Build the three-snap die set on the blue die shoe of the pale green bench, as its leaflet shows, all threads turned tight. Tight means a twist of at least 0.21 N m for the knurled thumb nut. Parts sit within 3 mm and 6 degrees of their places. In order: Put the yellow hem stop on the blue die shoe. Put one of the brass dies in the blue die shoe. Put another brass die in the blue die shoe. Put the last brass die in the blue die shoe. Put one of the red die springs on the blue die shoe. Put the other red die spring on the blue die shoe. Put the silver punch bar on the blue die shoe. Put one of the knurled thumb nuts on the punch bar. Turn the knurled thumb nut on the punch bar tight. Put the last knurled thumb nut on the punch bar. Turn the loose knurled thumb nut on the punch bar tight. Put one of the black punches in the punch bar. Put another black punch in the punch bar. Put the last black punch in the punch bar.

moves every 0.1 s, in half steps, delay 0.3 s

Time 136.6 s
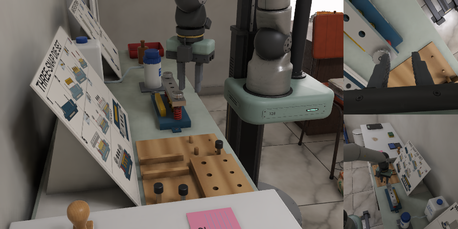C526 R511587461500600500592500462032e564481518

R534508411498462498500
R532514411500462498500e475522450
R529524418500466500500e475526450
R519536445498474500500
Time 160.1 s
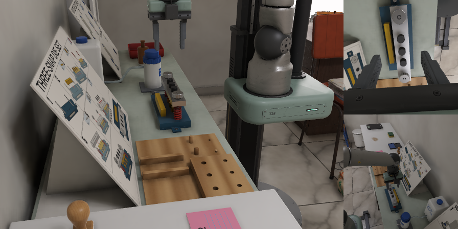C526 R497568494500600500598500518059e574479532

hold
hold
hold
hold
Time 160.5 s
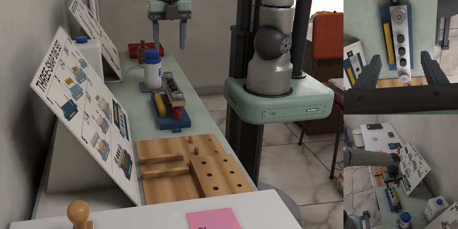C526 R497568494500600500598500518059e574479532

hold
hold
hold
hold
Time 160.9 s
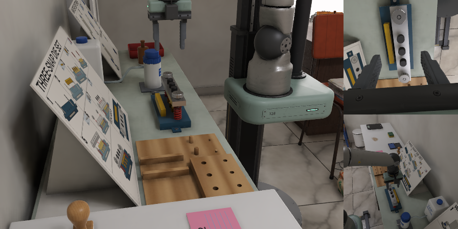C526 R497568494500600500598500518059e574479532

done
